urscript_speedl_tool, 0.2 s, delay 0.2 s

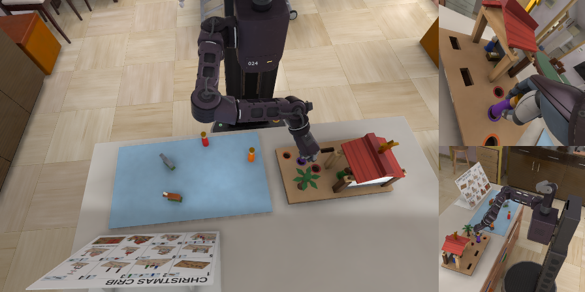R 248 773 381, 0 100 0, 59 0 -81, 16, tips 12 25 104, 20 54 105, 5 53 105, -8 35 47, -18 34 43. Base. Camera 1597, -6 87 48, 100 7 0

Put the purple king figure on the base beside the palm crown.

speedl(in_tool([-0.005, 0.002, 0.008, -0.04, -0.05, 0.04]), a=5)
rq_move(251)
set_thumb([0.000, 0.000, 0.000])
set_index([0.000, 0.000, 0.000])
set_middle([0.000, 0.000, 0.000])
set_ring([0.000, 0.000, 0.000])
set_little([0.000, 0.000, 0.000])
set_base([0.000, 0.000, 0.00])
